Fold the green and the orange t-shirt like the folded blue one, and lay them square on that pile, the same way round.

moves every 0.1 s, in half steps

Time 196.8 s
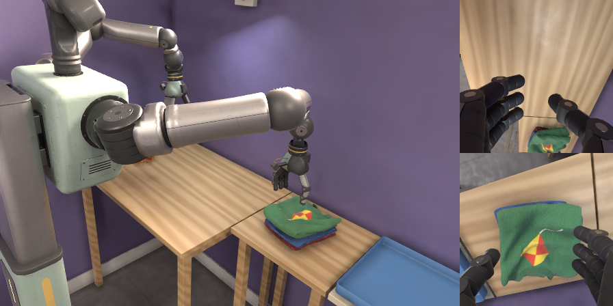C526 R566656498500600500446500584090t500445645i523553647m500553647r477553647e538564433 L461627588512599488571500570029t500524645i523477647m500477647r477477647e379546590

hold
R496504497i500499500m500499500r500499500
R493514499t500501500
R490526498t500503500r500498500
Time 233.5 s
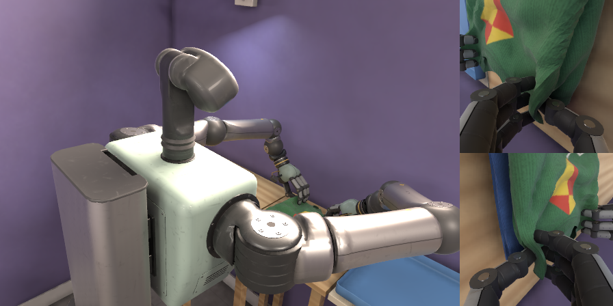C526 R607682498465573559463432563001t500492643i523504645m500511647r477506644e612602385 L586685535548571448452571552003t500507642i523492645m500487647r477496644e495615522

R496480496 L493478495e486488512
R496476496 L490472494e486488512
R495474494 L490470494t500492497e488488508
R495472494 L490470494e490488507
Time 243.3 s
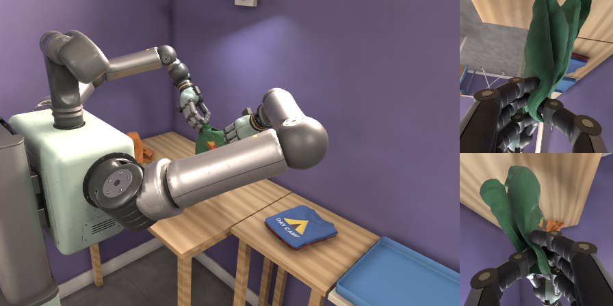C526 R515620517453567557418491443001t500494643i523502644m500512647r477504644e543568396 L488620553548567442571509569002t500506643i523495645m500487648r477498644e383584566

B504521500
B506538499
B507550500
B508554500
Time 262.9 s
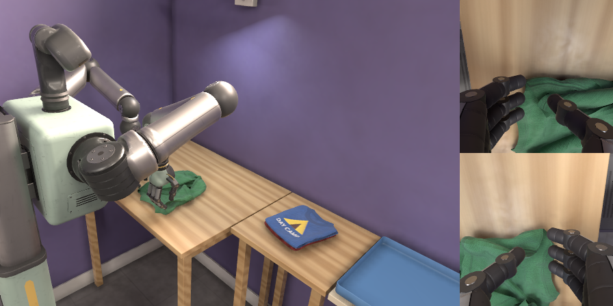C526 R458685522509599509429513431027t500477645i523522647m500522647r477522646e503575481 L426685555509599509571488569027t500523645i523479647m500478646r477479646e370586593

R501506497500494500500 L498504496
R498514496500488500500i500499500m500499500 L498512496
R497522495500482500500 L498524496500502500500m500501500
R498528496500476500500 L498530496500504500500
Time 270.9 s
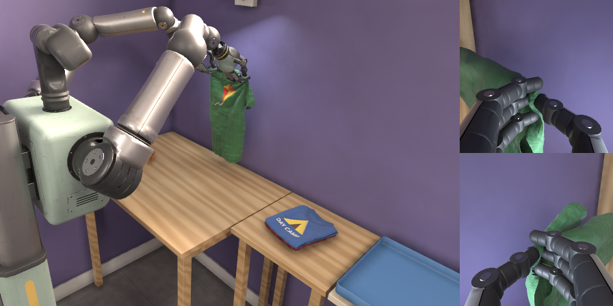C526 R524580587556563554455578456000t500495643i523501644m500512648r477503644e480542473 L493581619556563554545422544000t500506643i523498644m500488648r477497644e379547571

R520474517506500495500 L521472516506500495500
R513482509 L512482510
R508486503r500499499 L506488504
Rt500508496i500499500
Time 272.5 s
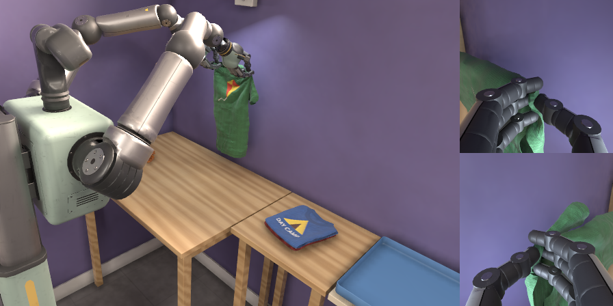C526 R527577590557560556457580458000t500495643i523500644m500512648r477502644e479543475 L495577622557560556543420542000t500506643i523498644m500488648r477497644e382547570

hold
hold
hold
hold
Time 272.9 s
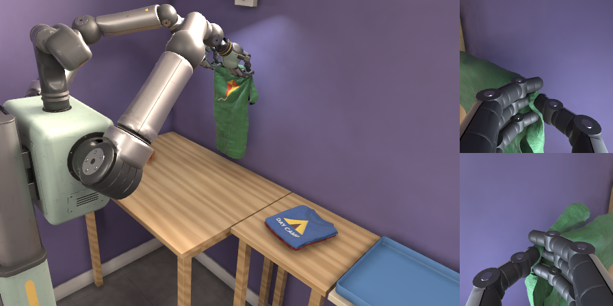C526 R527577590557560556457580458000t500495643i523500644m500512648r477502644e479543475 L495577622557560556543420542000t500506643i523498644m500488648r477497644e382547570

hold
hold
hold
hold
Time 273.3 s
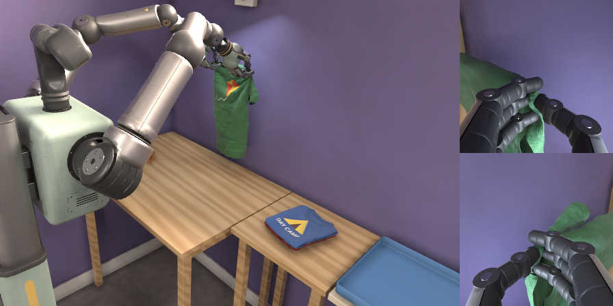C526 R527577590557560556457580458000t500495643i523500644m500512648r477502644e479543475 L495577622557560556543420542000t500506643i523498644m500488648r477497644e382547570

hold
hold
hold
R501506497 L501506497
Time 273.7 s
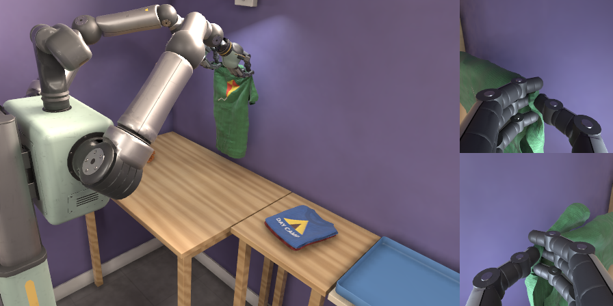C526 R527577590557560556457580458000t500495643i523500644m500512648r477502644e479543475 L495577622557560556543420542000t500506643i523498644m500488648r477497644e382547570

R502516499 L502516499
R504528500498500501500 L503528501
R504536500 L505534502500500500500
R503542501499500503500 L504540500498500501500
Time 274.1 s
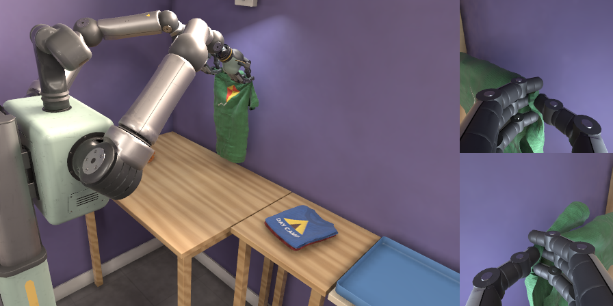C526 R528584591557561555457579457000t500495643i523500644m500512648r477502644e481545476 L496584623557561555544421542000t500506643i523498644m500488648r477497644e382549572

R501540497 L501540497
R498538492499500503500 L497536495499500503500
R495534489496500502500 L493534490497500504500
R487532484496500502500 L486532485497500504500
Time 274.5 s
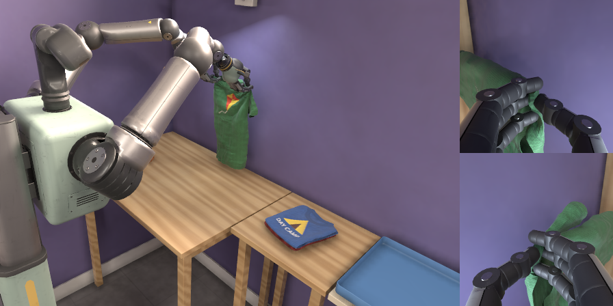C526 R527593590556563554455578456000t500495643i523500644m500512648r477502644e484547476 L496593622556563554545422544000t500506643i523498644m500488648r477497644e382552575

R481534480497500504500 L481532480497500504500e490504507
R479532477496500506500 L479532477496500504500
R478536473495500507500 L476532474496500504500
R475538472496500504500 L475536472496500504500
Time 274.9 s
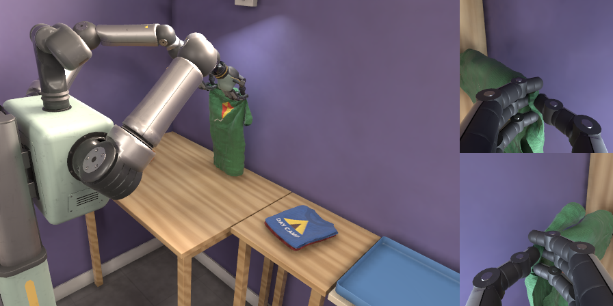C526 R522601585553566552452575454000t500495643i523500644m500512648r477502644e487547474 L491601618554566552547425546000t500506643i523498644m500488648r477497644e379552576

R473540473496500504500 L473538473494500505500
R473540473494500505500 L473540473494500505500
R472544471493500508500 L472542471495500507500
R470546468493500508500 L470544468495500507500
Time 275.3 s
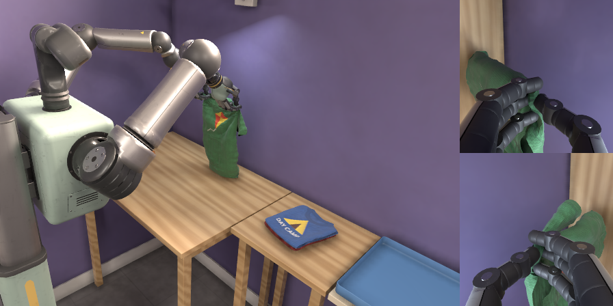C526 R516610580550571549449571450000t500495643i523500644m500512648r477502644e490547472 L485610612551571550551429549000t500506643i523498644m500488648r477497644e375555579

R470546466493500508500 L470546466493500508500
R466548463493500508500e507504496 L466550463491500509500e492508506
R463552462491500509500 L463552462491500509500e490508507
R462552461491500509500 L461550462491500509500e491510509
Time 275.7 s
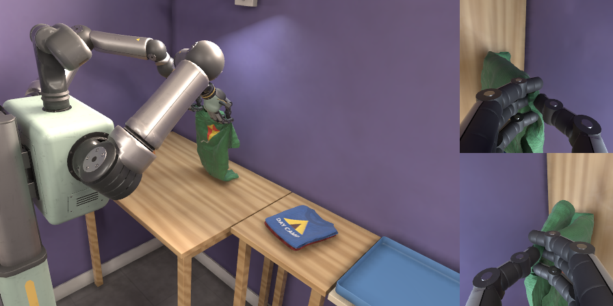C526 R509621572546576545446564446000t500495643i523500644m500512648r477502644e492548470 L477621605546576545555435553000t500506643i523498644m500488648r477497644e372556580

R460554460492500511500 L461552462491500509500e493512508
R460556460490500512500 L460556460490500512500
R460554460489500510500 L461556457490500512500
R461554457489502510500 L461552457489500510500
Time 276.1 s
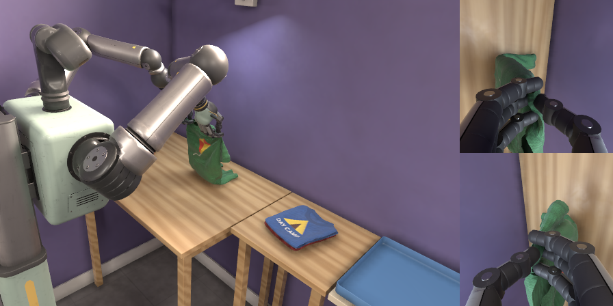C526 R500634564541582539441557442000t500495643i523500644m500512648r477502644e495550470 L469634596540583539559444558000t500505643i523498644m500488648r477497644e370559582

R459554458492500511500 L460552460491500509500
R460552460492500511500 L460552460491500509500
R460552460489500510500 L460552460490500512500
R462552461489500510500 L462550461490500512500e501510506
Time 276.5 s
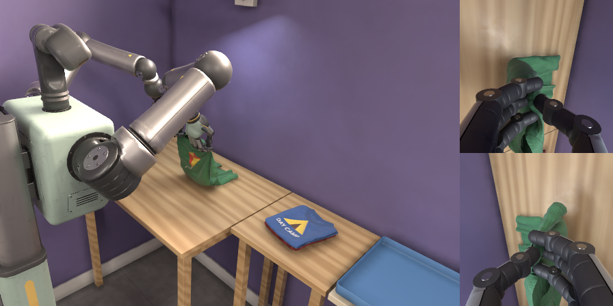C526 R491646555534588533437548439000t500495643i523500644m500512648r477502644e497554471 L460646588534588533563452561000t500505643i523498644m500488648r477497644e368562584

R464550464491500509500 L464548464491500509500e503510505
R464548464491500509500 L464546464493500508500
R464548464491500509500t500508496e507516510 L464548464491500509500
R467548465492500511500e507518510 L467548465491500509500
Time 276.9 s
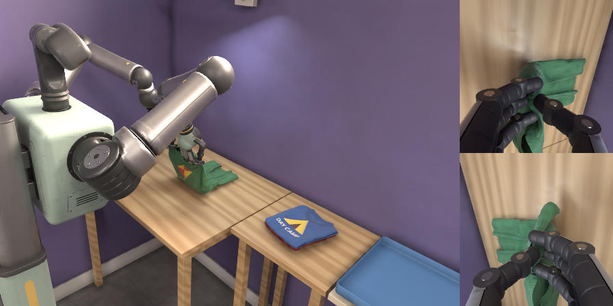C526 R484657548529592527434540436000t500496643i523500644m500512648r477502644e499557473 L452657580528592528566460564000t500505643i523498644m500487648r477497644e368565586

R466550463492500511500 L466550463491500509500
R466550463491500509500 L467550465491502509500
R465548466491500509500 L465548466491500509500
R466548468491500509500 L465546466491500509500
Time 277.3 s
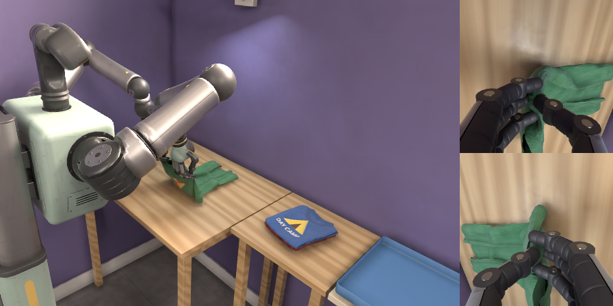C526 R476668541522595521432530433000t500496643i523500644m500512648r477502644e500562476 L445668573522595521568469566000t500505643i523498644m500487648r477497644e369570588

R467548465493500508500m500487495 L467548465492500511500
R468544467493500508500 L468546467493500508500
R470542466494500510500 L469542469493500508500e511516504
R469540469493500508500 L469540469493500508500
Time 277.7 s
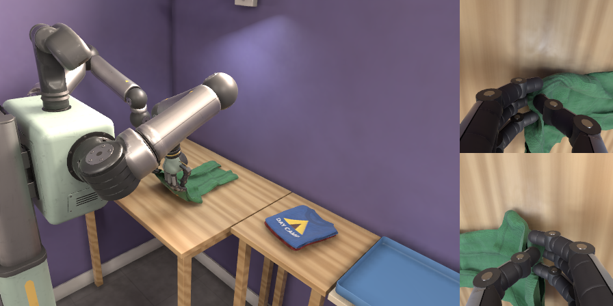C526 R469678534516597516430523432000t500496643i523500644m500512648r477502644e502569479 L438678566516597516570478568000t500505643i523498644m500487648r477497644e371574589

R471536470493500508500 L471536470493500508500
R471534470493500508500e501520511 L471532470493500508500
R472530471495500507500 L472528471494500505500
R472526471494500505500 L473526473494500505500
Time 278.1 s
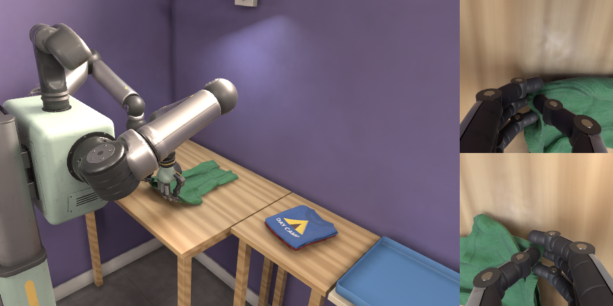C526 R463686528511599511429515431000t500496643i523500644m500512648r477502644e502573481 L432685560511599511571485569000t500505643i523498644m500487648r477497644e373578591

R473524473494500505500 L473524473495500507500
R473522473494500505500 L473522473496500506500
R472522471496500506500 L472522471496500504500
R475520472496500506500 L475520472496500504500
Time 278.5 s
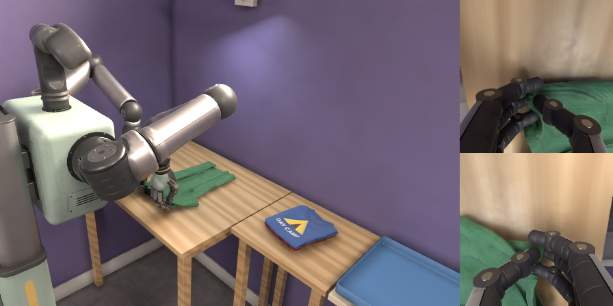C526 R457691522507600507429510431000t500496643i523500644m500512648r477502644e502577483 L426691555507599507571490570000t500505643i523498644m500487648r477497644e374581591

R476518474496500504500 L475518472496500504500e501534506
R478516478496500504500 L477514476496500504500e496534509
R481512480497500504500 L482512482497500504500
R486508485 L487508487499500503500
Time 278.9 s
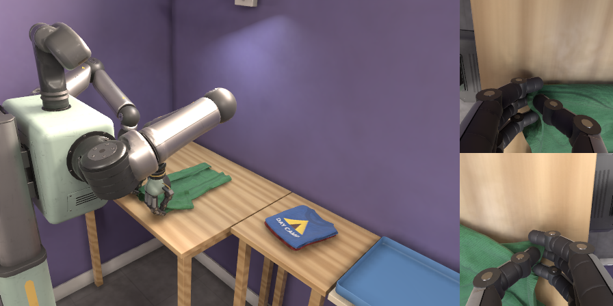C526 R453694518504600504429506430000t500496643i523500644m500512648r477502644e502581485 L422694551504600504572494570000t500505643i523498644m500487648r477497644e374587593

R492506488498500501500 L492506488498500501500
L496502493498500501500
hold
L499498498
hold
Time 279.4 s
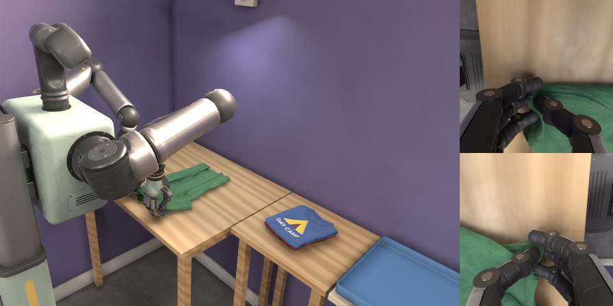C526 R452695517504600503429505430000t500496643i523500644m500512648r477502644e502582485 L421695550504600503572495570000t500505643i523498644m500487648r477497644e374588593

hold
R498500496t500504498i500502501m500490496r500501500 Lt500496499i500498501m500509497r500499501
Rt500497500i500507502m500495497r500506501 L498498496t500503501i500494502m500505498r500495502
Rt500492502i500510503m500498498r500508502 Lt500507502i500491503m500502499r500493502
Rt500492502i500509502m500499498r500508502 Lt500508502r500493502
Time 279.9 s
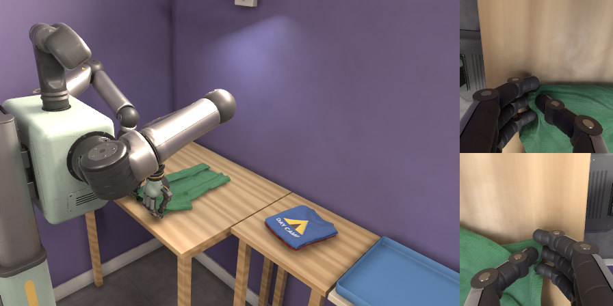C526 R452695517504600504429505430001t500492644i523507646m500511647r477508646e502582485 L421695550504600503572495570003t500509644i523492646m500488647r477492646e374588593

Rt500492502 Lt500507502m500501499
Lr500498500
R498498496t500495500i500504500m500503500r500504500 Lt500504501i500496500m500497500r500496500
R497498495t500498500i500502500m500502500r500502500 L497500495t500501500i500498500m500499500r500499500
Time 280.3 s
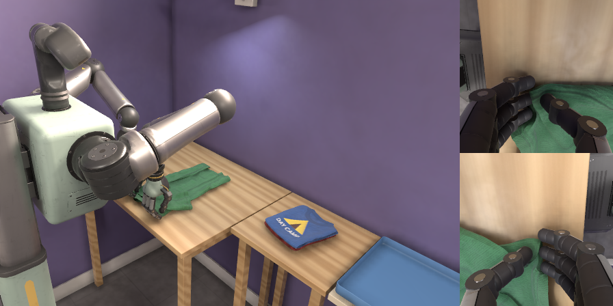C526 R452695517504600503428505430009t500486645i523512647m500512646r477512646e502582485 L421695550504600504571495570009t500514645i523488647m500488647r477488647e374588593

R497500495t500496500i500505500m500505500r500505500 Lt500504500i500495500m500496500r500495500
R497500495t500498500i500502500m500502500r500502500 L496500493t500501500i500499500m500499500r500499500
R495500494t500495500i500505500m500505500r500505500 L496498493t500504500i500496500m500496500r500496500
R495500494t500498500i500502500m500502500r500502500 L495498494t500501500i500499500m500499500r500499500
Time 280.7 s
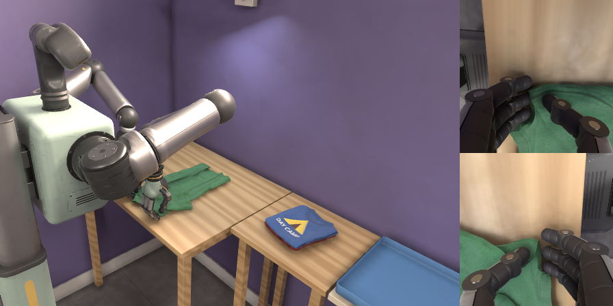C526 R451695516504600503429505430016t500482645i523516647m500516646r477516646e502582486 L420695549504600504572495570014t500517645i523485647m500485647r477485647e374588593

R494498492t500495500i500505500m500505500r500505500 L495498494t500504500i500496500m500496500r500496500
R494498492t500498500i500502500m500502500r500502500 L495498494t500501500i500499500m500499500r500499500
R495496494t500495500i500505500m500505500r500505500 L494496492t500504500i500496500m500496500r500496500
R496494493499500503500t500498500i500502500m500502500r500502500 L494494492499500503500t500501500i500499500m500499500r500499500
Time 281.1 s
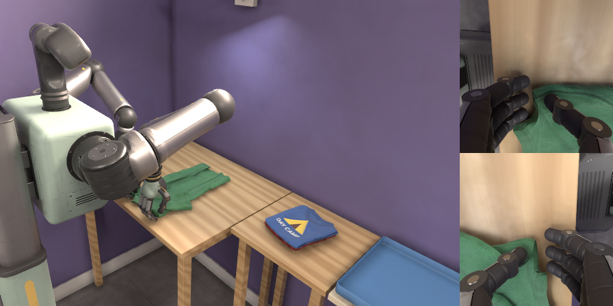C526 R450695515504600503429505430023t500479645i523520647m500520646r477520646e501582486 L418695548503600503572495570019t500519645i523482647m500482647r477482647e374588593

R496488491497500504500t500495500i500505500m500505500r500504500 L494488492497500504500t500504500i500496500m500496500r500496500
R495486489496500504500t500498500i500502500m500502500r500501500 L494484492497500504500t500501500i500499500m500499500r500499500
R496482491496500504500t500495500i500505500m500505500r500505500 L495482494497500504500t500504500i500496500m500496500r500496500
R498480492497500504500t500496500 L495480498496500504500t500506500i500494500m500494500r500494500
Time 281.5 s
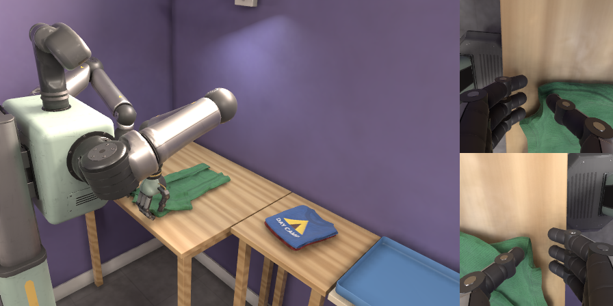C526 R449691513501600500428501430031t500475645i523524647m500524646r477523646e503581484 L417692547501600501572499570025t500522645i523480647m500480647r477479647e373586593

R506476495500502504500 L496476504496502502500t500506500i500494500m500494500r500494500
R513472496500504504500 L496472511496504497500
R526466494503506505500e524478459 L496466520496506496500
R535460494505508506500e532472444 L495460530494508496500
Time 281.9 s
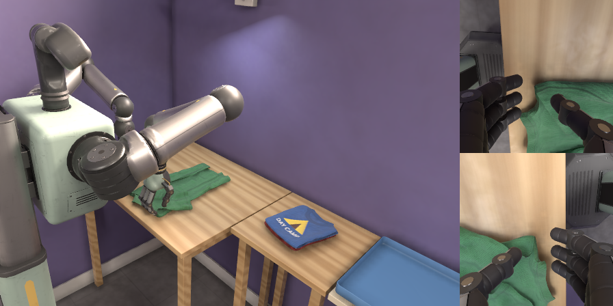C526 R453685513497600502426499433035t500473645i523526647m500526646r477526647e507577478 L416685550502600497574500567035t500527645i523475647m500475647r477474647e364584593

R543456492505510506500 L492454538496508496500
R547454492505510506500 L494452541495510494500
R549454491505510506500 L493454544495512494500e428492489
R550454493505510506500 L493454544495510494500
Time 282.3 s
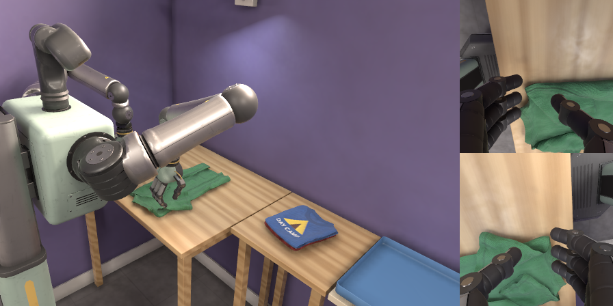C526 R463675512493600506421498438035t500473645i523526647m500526646r477526647e515571463 L415675560506600493579499561035t500527645i523474647m500475647r477474647e347582591

R544460494504510504500 L495460538497510495500
R538464495504510503500 L495464534497508495500
R527474496504506503500 L496476522498506496500
R518484496503504501500 L496484515499504498500
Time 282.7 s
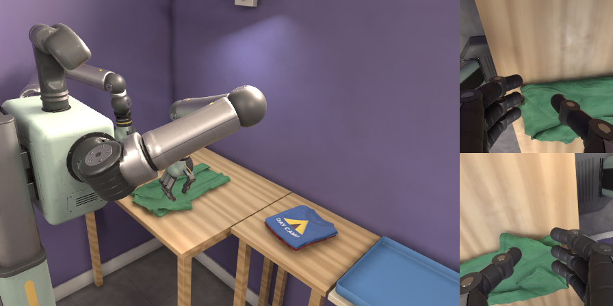C526 R471669511490599510418497443035t500473645i523526647m500526646r477526647e519569451 L414669566510599490582498557035t500527645i523474647m500475647r477474647e337582589

R509492496 L499490507
hold
hold
hold
R502502499500504500500 L504500498500504500500
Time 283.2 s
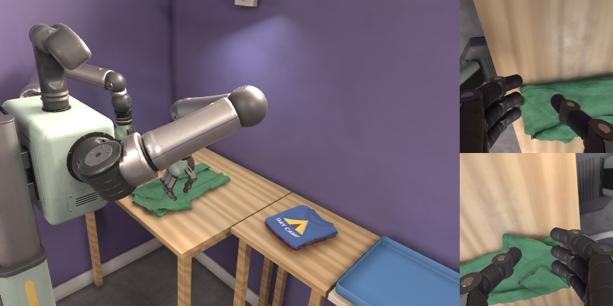C526 R471668511491599510418498443035t500473645i523526647m500526646r477526647e519569449 L414668567509599490583498556035t500527645i523474647m500475647r477474647e336582589

R504504503501508502500t500501500i500499500m500499500r500499500 L511502499502510499500t500499500i500501500m500501500r500501500
R505506506499512503500t500503499i500498500r500498500 L521504503504518500500
R507508510497518504500t500501500r500499500 L530506505504526500500
R509512513497524504500t500502500r500499500 L536508509504530500500i500501500m500501500r500501500
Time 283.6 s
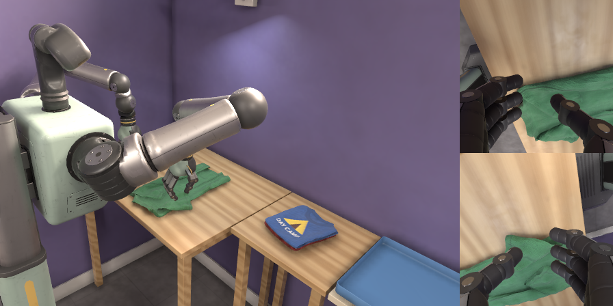C526 R472670513490599510413496451033t500474645i523524647m500525646r477524646e520571450 L418669568508599491589497545034t500527645i523475647m500475647r477475647e342581590

R510514515496528502500t500506498i500497499m500497499r500497499 L541510511506536499500t500498500e556484505
R511514517496528502500t500500501i500499500m500501500r500499500 L543510510506540499500i500501500m500501500r500502500e562484503
R512514519497530504500t500503500i500497500m500498500r500498500 L543512510506540499500i500502500m500502500e561486501
R512516519496532504500t500499501i500500501m500500501r500500501 L545514509506540499500e563492500
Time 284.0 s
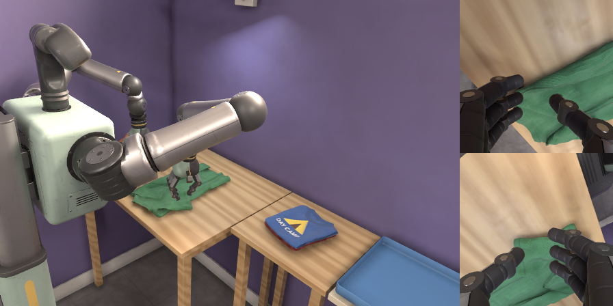C526 R475673517490599509404492471031t500476645i523523646m500524646r477523646e520574454 L427672571506600493598495518031t500525645i523476647m500476647r477476647e354577591

R511516517496532504500t500501500i500499500 L546514511507540501500t500499500i500502500r500502500
R510516515497528504500t500506498i500497499m500497499r500497499 L542514508507538501500r500501500
R509514513499526503500t500500501i500500499m500498500r500499500e497510513 L536514504504534500500
R506514513496526502500t500499500i500501500 L533514504505534502500
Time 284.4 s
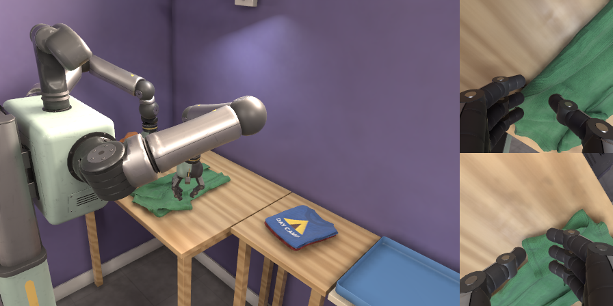C526 R477677521488599508401489494026t500479644i523521646m500522646r477522646e520577456 L436676573504600496599496489029t500524645i523478647m500477647r477478647e366576591

R505516511496526502500t500498501i500501501 L530516503505532502500t500499500m500501500r500501500
R505520511496528502500 L532520502504534504500
R508520512496530502500 L533522504505534506500
R505520511496530502500r500499500 L532524502505536506500
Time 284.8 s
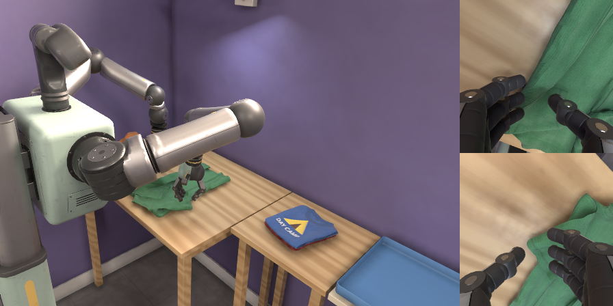C526 R479681524489599507402488515027t500477645i523522647m500522647r477522647e520580460 L443680575499600499593500464028t500523645i523478647m500478647r477479647e378577589

R505520511496528502500i500499500 L531522500507536505500i500501500m500501500
R503520510496528502500m500499500 L529522499507534505500
R504518509496526500500 L527522500505532506500
R504516507496522500500 L523520502505528506500
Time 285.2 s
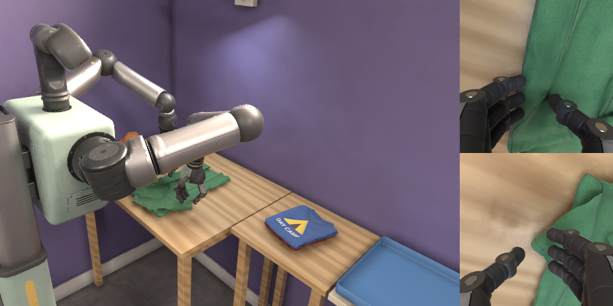C526 R480686526489599506407488536027t500477645i523521647m500521647r477521647e520585463 L450686575495600504581507441027t500523645i523479647m500479647r477479647e390578586

R504512507498518501500i500499500 L518516500504522504500t500499500i500501500r500501500e542500481
R502508504498514501500t500501500r500499500 L511512499504514503500e530502487
R501506502500510500500 L508506498503510501500e521504492
R498502501500504500500
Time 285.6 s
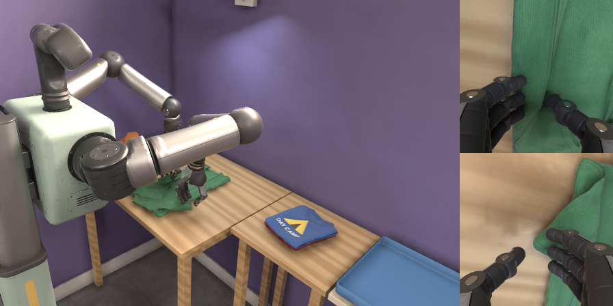C526 R481688528489599506412488546026t500477645i523520647m500521647r477521647e519587464 L453689576492599507572510432026t500523645i523480647m500479647r477479647e397578584

hold
L499498498500500500500
L499498498
R499500498
R499506498 L499504498
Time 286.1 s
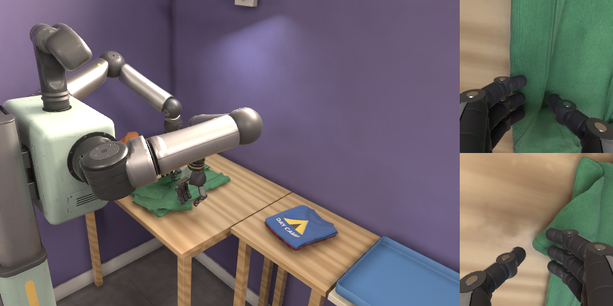C526 R481688528489599506412488546026t500478645i523520647m500521647r477520647e519587464 L453689576492599507572510431026t500522645i523480647m500479647r477480647e397578583

R497516499 L499510498
R498526501 L501518497
R498532501 L501522497
R496528502e494512514 L500522496
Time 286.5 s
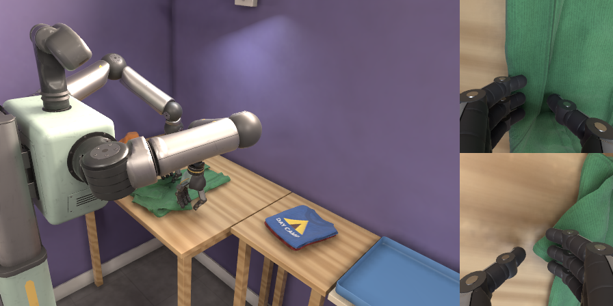C526 R480694528489599505412488546026t500478645i523520647m500521647r477520647e519591466 L454693576492599507572510431026t500522645i523480647m500479647r477480647e398581583

R495520503t500502500i500498500m500498500r500498500e495506512 L498514496t500498500i500502500m500502500r500502500
R495510503m500499500r500499500e497508508 L497506499t500497499
R495508503t500505499i500497499m500498499r500497499 Lt500492498i500504499m500504499r500504499
R493508504t500509497i500495498m500496498r500495498 L498502501t500488496i500506498m500506498r500506498
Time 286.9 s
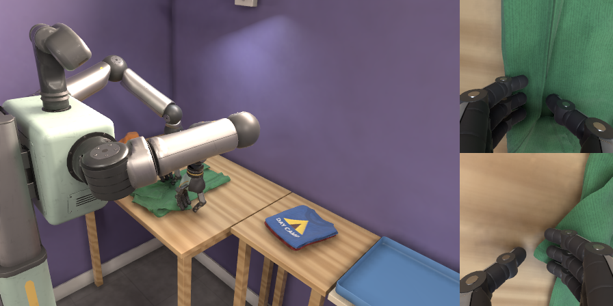C526 R480696529490599505412488546024t500479645i523518647m500520646r477519646e518591467 L454695575492599507572510431021t500520645i523482647m500481647r477481647e399582584

R492508502m500496499r500496499 L496502502t500487495i500507498m500507498r500507498
R492506502t500509497i500495499m500495499r500496499 L496500504
R492504502t500504499i500498500m500497500 L495498503t500493498i500504499m500504499r500504499
R492502502t500505499i500497500m500497500r500497500 L495498503i500503499m500504499r500503499
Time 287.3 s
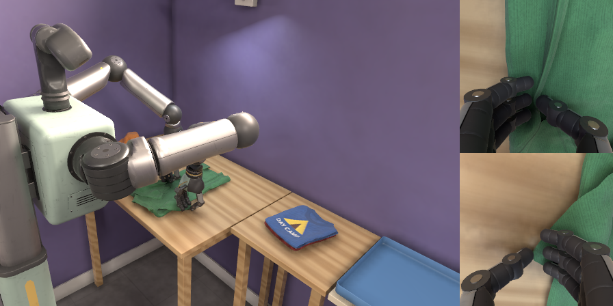C526 R479697530489599505412488546009t500488641i523513645m500515645r477514645e518592468 L453695576492599507572510431003t500508640i523488645m500487645r477488645e398582584

R491502500t500505499i500497499m500497500r500497500 L495498503i500503500r500503500
Ri500497499 L495498503t500497500i500503500m500503500r500503500
R496502500t500504499i500497499m500498500r500498500 L495498503
Rt500503500i500497500m500498500r500498500 Li500502500m500504500r500502500
